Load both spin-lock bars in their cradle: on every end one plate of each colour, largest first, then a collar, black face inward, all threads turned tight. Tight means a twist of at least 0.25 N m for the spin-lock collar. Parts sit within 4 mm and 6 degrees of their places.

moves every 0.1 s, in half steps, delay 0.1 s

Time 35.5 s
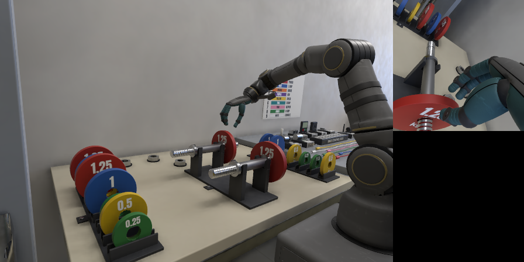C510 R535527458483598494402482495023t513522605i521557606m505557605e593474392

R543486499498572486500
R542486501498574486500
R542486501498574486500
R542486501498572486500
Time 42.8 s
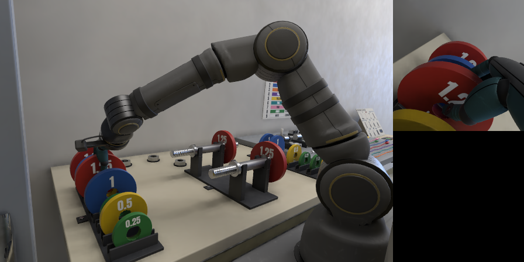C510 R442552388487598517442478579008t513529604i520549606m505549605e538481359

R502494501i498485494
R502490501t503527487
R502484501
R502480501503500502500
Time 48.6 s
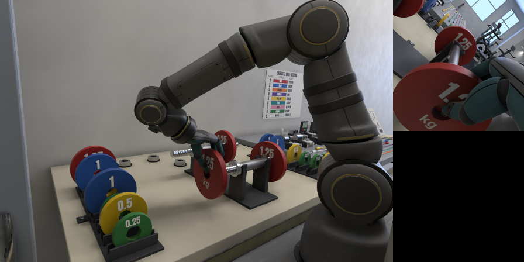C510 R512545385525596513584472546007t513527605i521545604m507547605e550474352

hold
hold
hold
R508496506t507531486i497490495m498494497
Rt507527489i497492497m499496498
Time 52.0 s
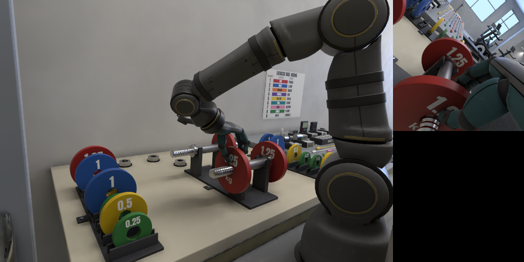C510 R528541396525596513584471546026t513519605i520558605m506558605e561470348

Ri500499500
hold
Rt500504499
hold
R502496504
R502472504
R499446502500498500500t501504499
R486434499496486505500
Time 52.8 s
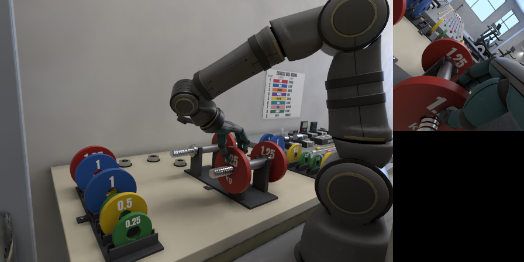C510 R528538396525596513584472546025t512519604i520557605m506558605e563470347

R468438499491470509500m499499500
R448456500485452514500t500505499i500497499m499497499
R434472499481442516500t500507499i500495499m499495498
R425482498482436519500t499499501i501500500m500499500
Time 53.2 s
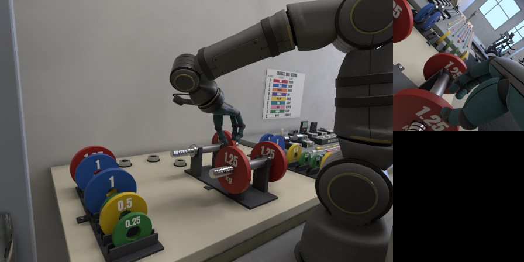C510 R521528396517598512574480564019t513524603i520556605m505556605e567470344

R422486498482434519500t500500501i500500501m500499500
R418488500480432520500t500496501i500503501m500502501
R412492503480432520500i500501500
R398494508488432521500
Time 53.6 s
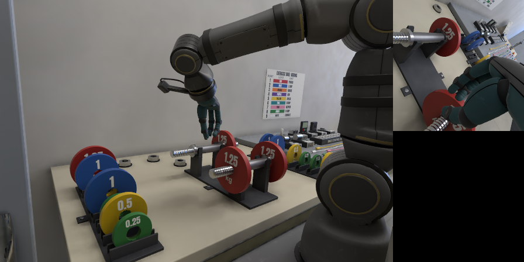C510 R507526395502600503543496590019t513524604i520556606m505555605e570470342

R385498508496432519500
R371502511502432518500
R363506515503430520500
R358512519505430521500
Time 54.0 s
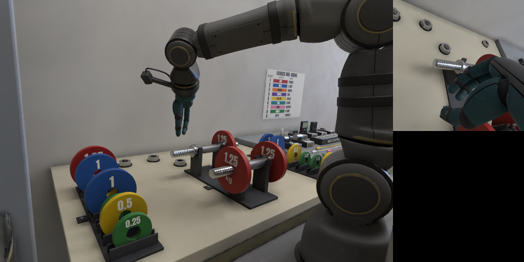C510 R485525396491600499502502600021t513523604i520556605m505556605e564470346

R358516523505432521500
R355520526512442511500
R351524528520454500500
R348530529526464494500
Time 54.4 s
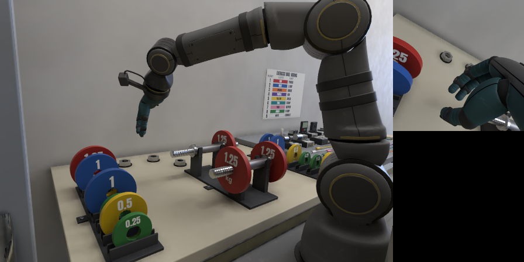C510 R462528400484599497466497594021t513523604i520556605m505556605e555472351

R353532529527468493500
R377530527526474494500
R405526523521478495500
R443516513
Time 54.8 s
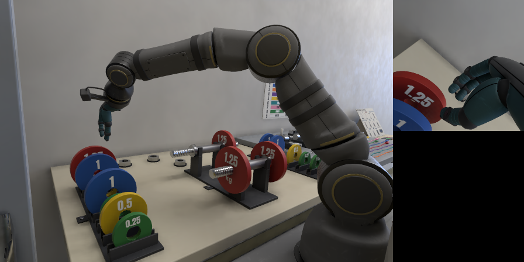C510 R436533405489599510447486583021t513523604i520556605m505556605e534483359

hold
hold
R500500503502500501500
hold
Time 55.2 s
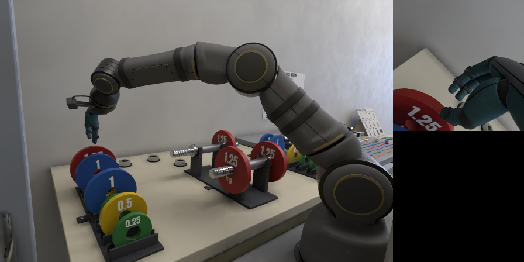C510 R429535406489598515442482580021t513523604i520556605m505556605e528489361

hold
R502498501
hold
R502510501
R502530501
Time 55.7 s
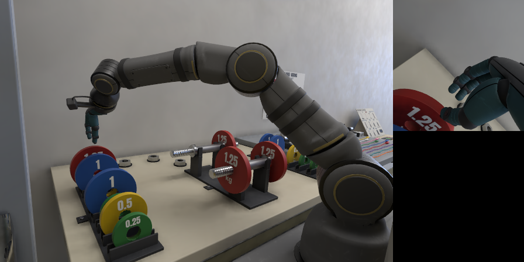C510 R429535407489598515442481579021t513523604i520556605m505556605e528489361

R502550501
R502562501
R502564501
R502564501
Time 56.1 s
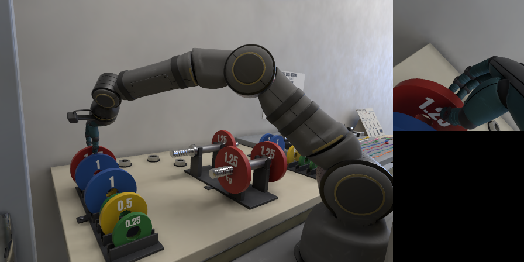C510 R429544407489598515442481579021t513523604i520556605m505556605e527490361

R502550501
hold
hold
hold
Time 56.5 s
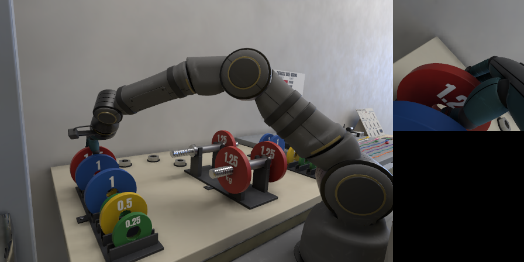C510 R429552407489598515442482579020t513523604i520556605m505556605e525491360

R502500501t500502500i500498500m500498500
Rt500505500i500496500m500495500
Ri500496500
Rt500502500i500496500m500495500
Rt500498500i500496500m500495500
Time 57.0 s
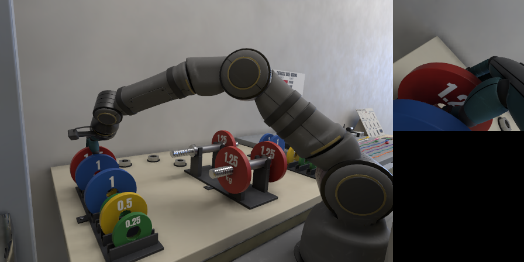C510 R429552406489598515442482579014t513525605i520552605m505552605e525491360

Rt500498500i500496500m500495500
Ri500495500m500499500
Ri500495500m500501500
Rt500506499i499498500m500497499
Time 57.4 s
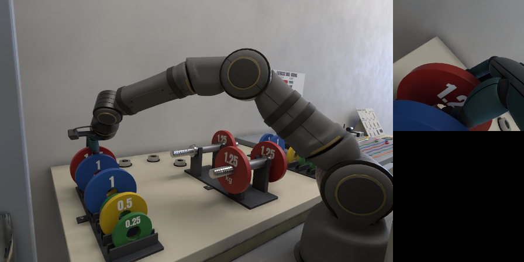C510 R429552407489598515442481579013t513523605i521548606m505549606e525491360

Rt501517495i498493497m500491496
Rt503527489i497488494m499486493
Rt503528487i497486493m499485492
Ri497486493
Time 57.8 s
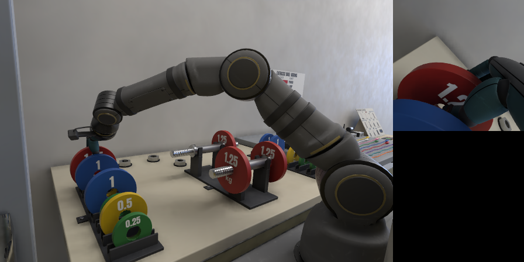C510 R429552407489598515442481579008t513527604i520547605m504547605e525491360

Rt503527488
Ri498486494
R502492501
R503488500499500502500
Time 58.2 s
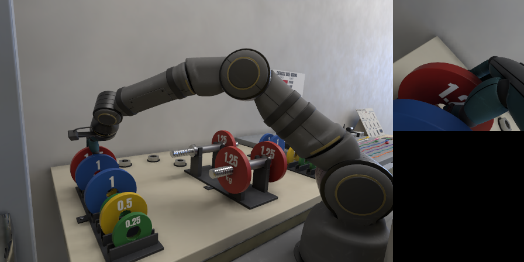C510 R429552407489598515442481579008t513527604i520547605m504547605e525491360

R503482500500500503500
R504478501502500504500
R503478500
hold
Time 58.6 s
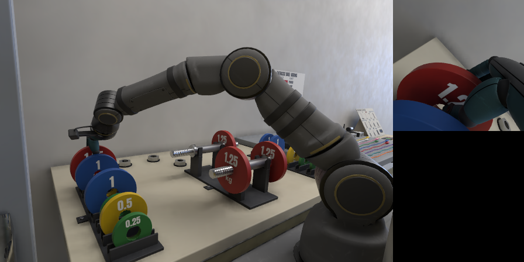C510 R429551407488598516442480579008t513527604i520547605m504547605e526490360

R503486500502500501500
hold
hold
R506470499503500502500
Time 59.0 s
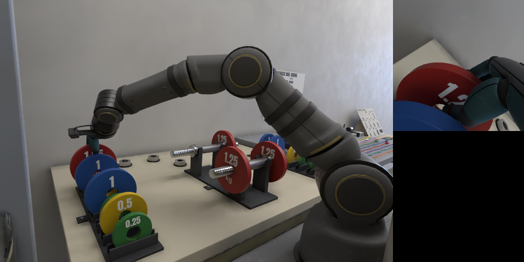C510 R429550407487598517443479579008t513527604i520547605m504547605e526490360

R510454503506502505500
R531452512508514506500
R556460525505530504500
R579474537502546501500e523478492
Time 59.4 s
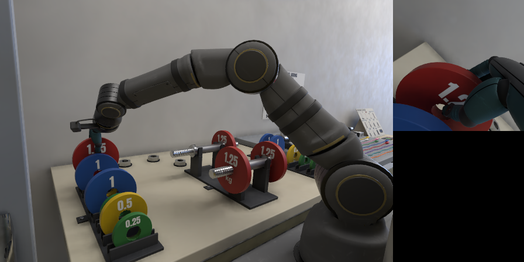C510 R433545409486597521449475582008t513527604i520547605m504547605e529487357

R592484544500554500500
R598494546500556500500
R596496542501556498500
R581496529500556497500
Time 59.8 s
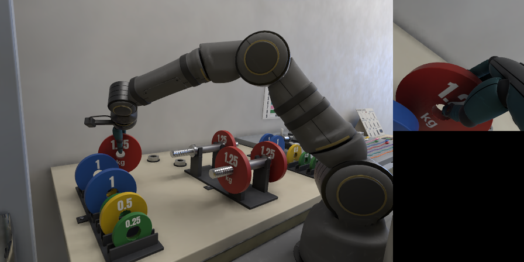C510 R449544417494597525480474594008t513527604i520547605m504547605e532484356

R562496517498558499500
R547494510500558500500
R544494507500560500500
R545494506501560498500
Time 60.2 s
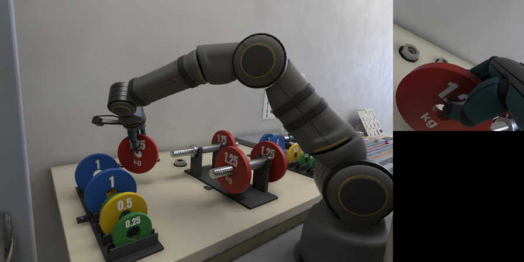C510 R458544420502597525510475596008t513527604i520547605m504547605e530485356

R545494506498560499500
R546494504498558499500
R545494503498558499500
R545494503501558498500
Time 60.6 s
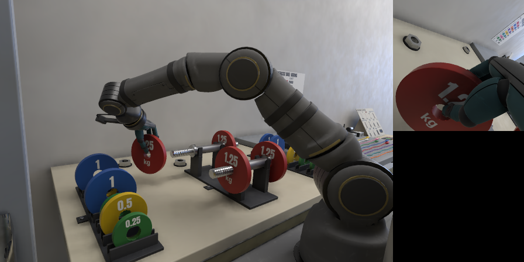C510 R468545421512597522548475584008t513527604i520547605m504547605e524492358

R544494504501558498500
R544494504500556500500
R541494505498552499500
R528494503498534499500
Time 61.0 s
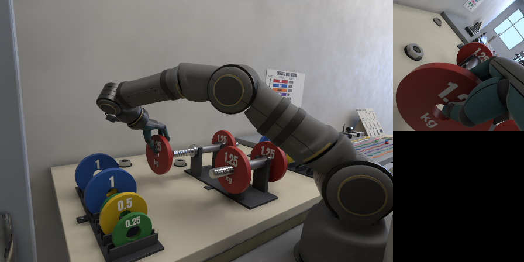C510 R474545421518597518571475565008t513527604i520547605m504547605e520497361

hold
R506492499500504500500
hold
hold
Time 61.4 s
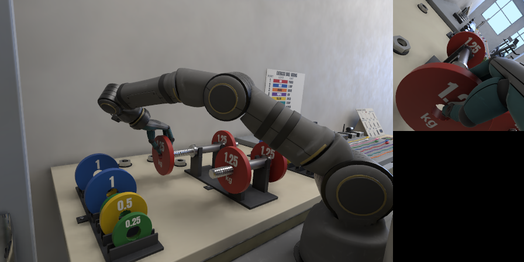C510 R477545421521597515578474557008t513527604i520547605m504547605e519500363

R514490508
R525490516
R529490518
R521492512
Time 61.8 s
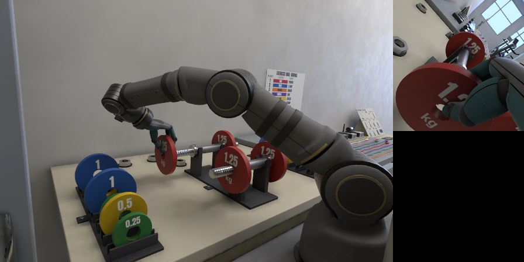C510 R480545424521597515578474557008t513527604i520547605m504547605e521498363

R513492507
R511492505
R513492507500502500500t502528488i497488495m500486492
R516492509
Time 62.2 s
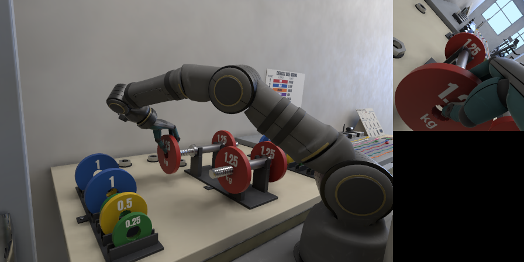C510 R481545425521597515578474557007t512526604i520545605m504546605e521497363

R517492510
R517494510
R511494508
hold
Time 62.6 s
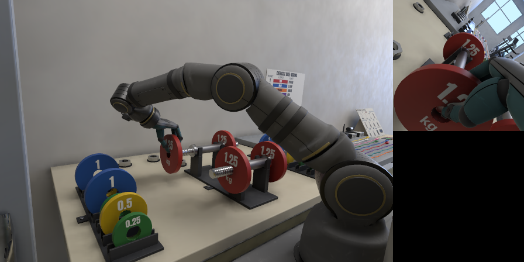C510 R483545426521597515578474557008t512525605i519545605m504545604e522496364

Rt503530486i498491495m500488493
hold
hold
R506494505t503529488i499493497m499490494
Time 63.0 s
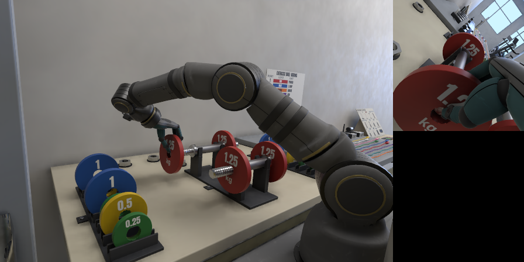C510 R484545426521597515578474557008t512524604i519545604m506545604e523496364

Rt502525491i500495499m499492496
Rt502523492i500496499m499493497
Rt501521493i500497499m499494497
Rt501520494i499497499m499494497
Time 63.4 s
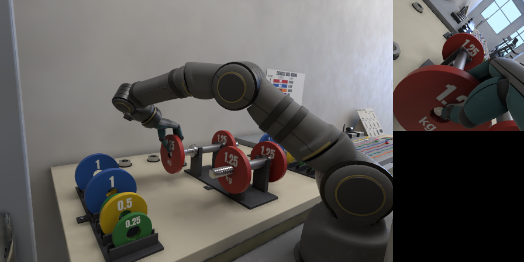C510 R484545426521597515578474556009t512524605i520545605m506545604e523495364

Rt500519494i499497499m499495498
Rt500518494i500498499
Rm499495498
Rt500517495
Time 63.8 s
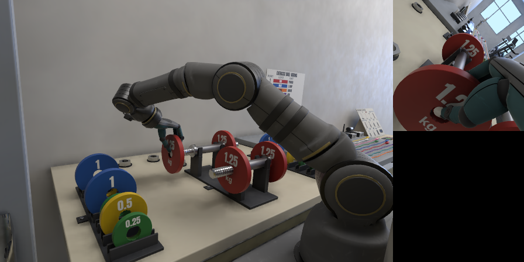C510 R484545427521597515578474556010t512524605i520546605m506546605e523495364

R502494501
R503482502
R508470506t501518494i499497499
R522466514
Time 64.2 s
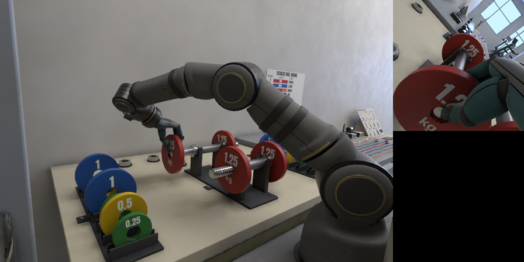C510 R484543427521597515578474556011t511524605i520547605m506547606e523495364

R535474523
R547488534i499495498m499492495
R555490540
R560494541
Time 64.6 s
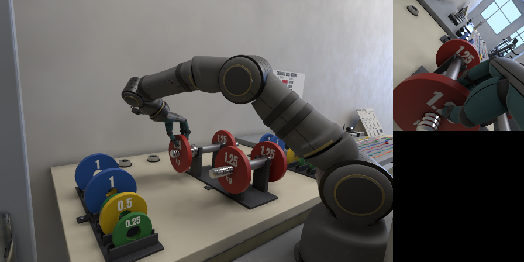C510 R491540432521597515578474557011t512525604i520548605m505548606e527491365

R555494537
R537496524
R519504514t502513497i499496499m500493497
R508504506t501505499i500499500m500498499
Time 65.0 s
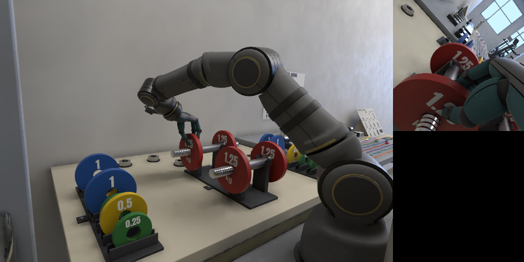C510 R498540437521597515578475557011t511524605i520547605m505547605e530488365

Rt500501500i500502501m500502501
Rt500501499i500503500
Rt500501499i500504500m500504500
Rt500501499i500504500m500504500
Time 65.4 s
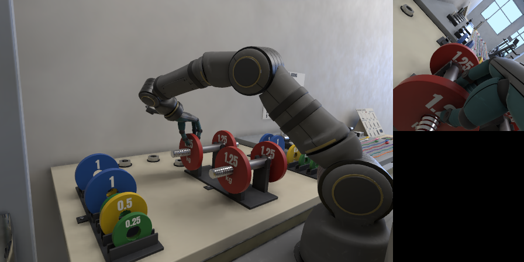C510 R498540437521597515578475556017t511519605i520549605m505549606e531488365

Rt501499499i500508500m500508500
Rm500508500
Rt502501500m500506500
hold
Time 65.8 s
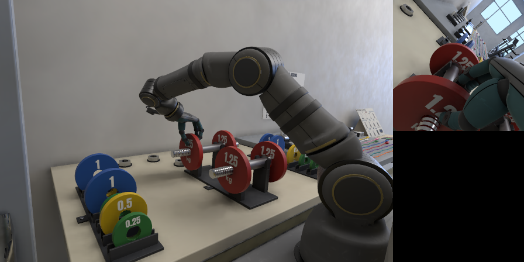C510 R499541437521597515578474556026t512517604i520556605m505556606e531488365

hold
Rt502503500
hold
Rt501503500
Rt501503500
hold
R502494501
R503472502t500503499
R500450500500498500500
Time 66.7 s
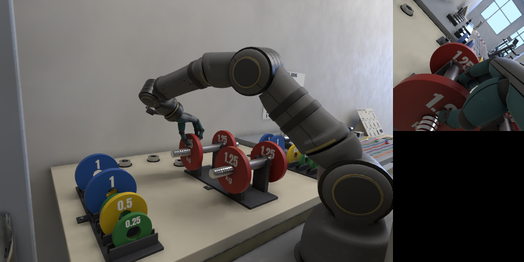C510 R499540437521597515578474557026t513518605i520557605m505558606e531488365

R483442490497484500500t500504499
R460450474494470501500m500499500
R434472458492452501500t500505500i499498500m500497499
R418494446489440502500t500509498i499495499m500494498
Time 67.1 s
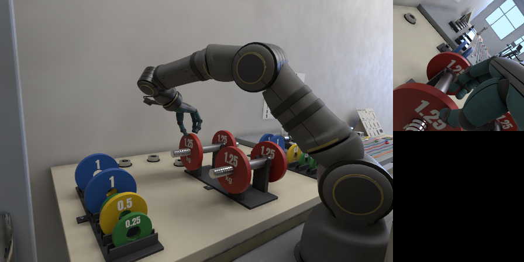C510 R494531434519597515571476566023t513522604i520557605m505557606e533485362

R409508442489434502500t499500501i500499500m500500499
R407510440488434503500i500501500m500502500
R409510442488432503500m500503501
R411510443488432503500
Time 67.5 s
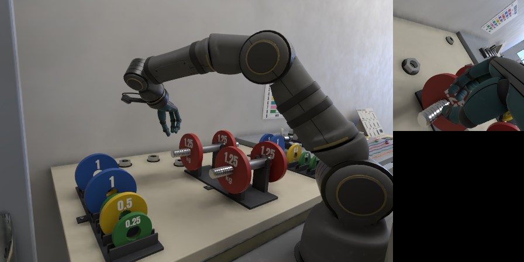C510 R479532425513598515544481588018t513524604i520555605m505555604e534483358

R409510442488432503500t500499500
R406510439488432503500
R406510439486432502500
R406510442486432502500
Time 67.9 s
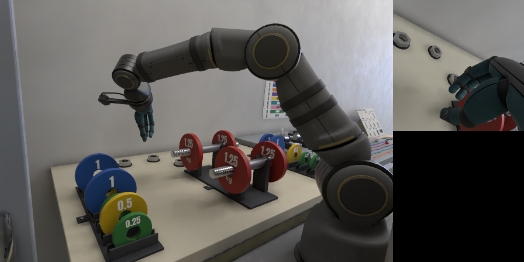C510 R460534412505599510498490599022t513522605i520556605m505557605e535482356

R409512444485432504500
R413512447486434505500
R422512454489440505500
R433510459490450503500e485518524
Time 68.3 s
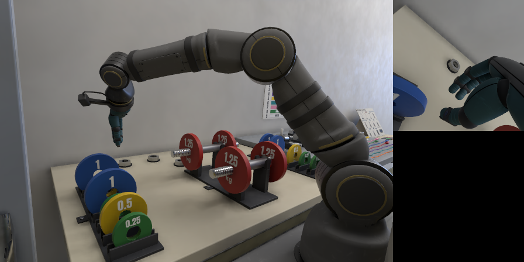C510 R443536402501600503457498590022t513522605i520556605m505557605e532484358

R458506477493468503500e490514520
hold
hold
hold
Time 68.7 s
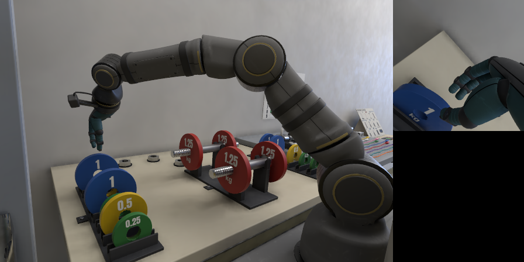C510 R436538397500600500441500581022t513522605i520556605m505557605e530486360

R502498501499500502500
hold
R502510501
R500532503
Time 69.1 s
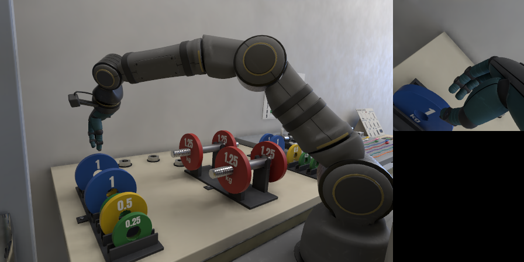C510 R436538397499600500441500581022t513522605i520556605m505557605e531486360

R500552503
R500562503
R502552501
R502530501
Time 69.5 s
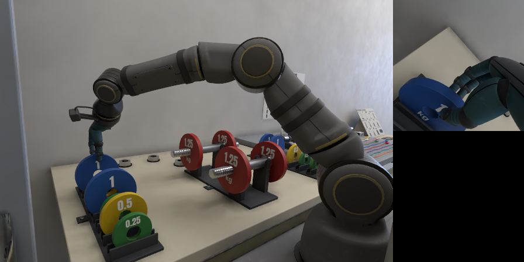C510 R436547397500600500441500581022t513522605i520556605m505557605e530487360

hold
hold
Rt500506500i500496500m500495500
hold
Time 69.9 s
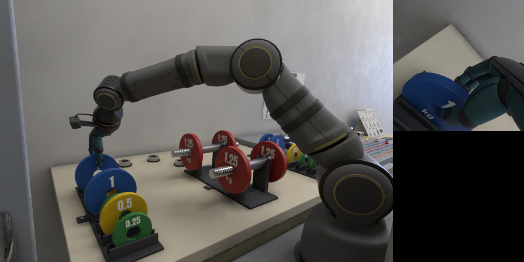C510 R436549397499600500441500581022t513522605i520556605m505557605e529487360

Rt500506500i500496500m500495500
Rt500506500i500495500m500495500
Rt500504500m500500499
Rt500505499i500498500m500498499
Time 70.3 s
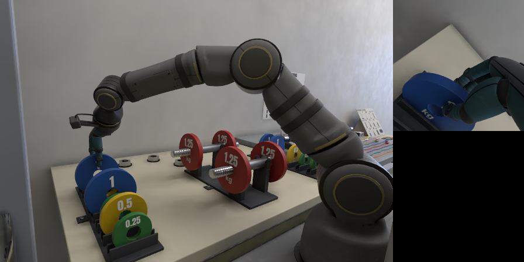C510 R436549397499600500441500581012t513528605i520552606m505552606e529487360

Rt502515494i499494497m500493496
Rt503524489i498489495m499488495
Rt503526487i498487495m499487494
Rm499487494
Rt503525488
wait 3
R502480501
R503464502
